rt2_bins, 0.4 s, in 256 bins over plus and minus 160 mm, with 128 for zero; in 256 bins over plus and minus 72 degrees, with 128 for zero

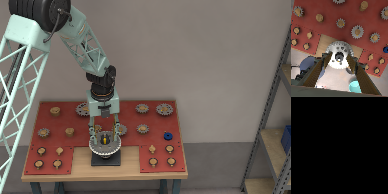R 629 -338 134, 0 0 -100, 21 -98 0, 70. Base. Camera -514 -428 1343, 76 -5 -65, -4 -100 3

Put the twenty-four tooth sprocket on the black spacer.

0 144 134 164 128 128 128 83 128 128 128
